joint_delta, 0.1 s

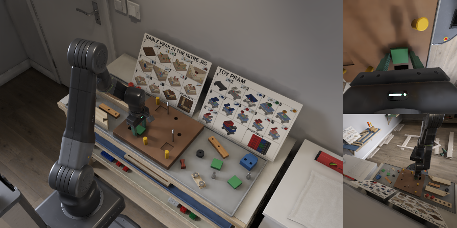R joints -17 43 102 0 35 107, 482 63 48, 0 0 -100, -100 0 0, 56. Torso joints 470. Base. Camera -173 -611 1226, 53 39 -75, 59 -80 0

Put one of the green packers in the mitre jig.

R500487499500514500500 B500500500
